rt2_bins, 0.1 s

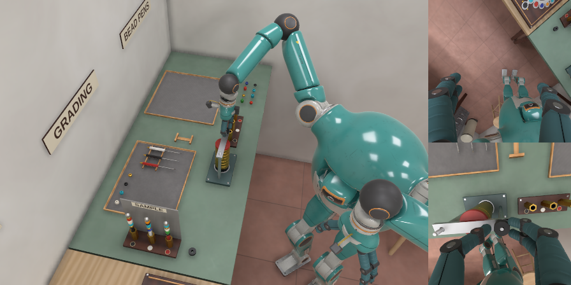R 298 -442 191, 0 -1 -100, -74 -68 0, 28, tips 0 -23 145, 12 22 146, -12 23 146. L 431 218 444, 0 0 -100, 0 -100 0, 126, tips 0 75 145, 12 -74 147, -12 -74 147. Base. Camera 878 341 1222, -37 -55 -75, -84 54 2

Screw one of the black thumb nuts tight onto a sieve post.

0 128 128 128 128 128 169 195 128 128 128 128 128 128 128 128 128 128 128 128 128 128 128 0 128 128 128 128 128 128 128 128 128 128 128 128
